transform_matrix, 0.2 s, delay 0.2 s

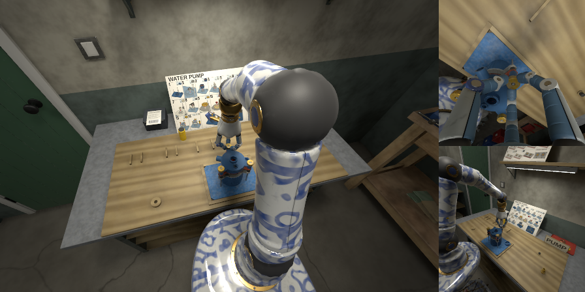R 442 -20 166, 1 -1 -100, 22 -97 1, 17, tips 0 -14 145, 16 9 146, -15 8 146. Base. Camera 14 131 705, 62 -17 -77, -26 -97 0
matrix: 0.975 0.222 0.006 0.442 0.222 -0.975 -0.006 -0.020 0.004 0.007 -1.000 0.166; gripper: 0.017; thumb: 0.000 -0.014 0.145; index: 0.016 0.009 0.146; middle: -0.015 0.008 0.146
base: 0.000 0.000 0.000

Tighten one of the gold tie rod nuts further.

matrix: 1.000 0.005 0.011 0.444 0.005 -1.000 -0.006 -0.021 0.011 0.006 -1.000 0.168; gripper: 0.034; thumb: 0.001 0.018 0.122; index: -0.029 -0.008 0.107; middle: 0.022 -0.018 0.108
